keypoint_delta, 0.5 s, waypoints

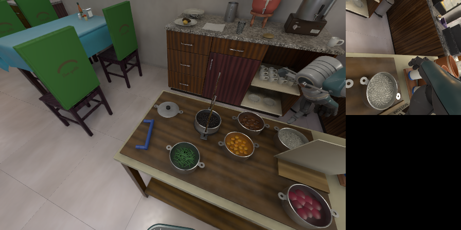R 496 420 347, 4 97 -24, 93 6 35, 96, tips 15 -32 110, 22 125 110, 4 126 112, -12 127 108, -29 120 90. Base. Head 7 49. Camera 602, 0 75 66, 100 0 0

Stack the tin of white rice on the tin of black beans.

R537595489497499500496503502t500500500i500501500m500500501r500500500l499502498 B500500500
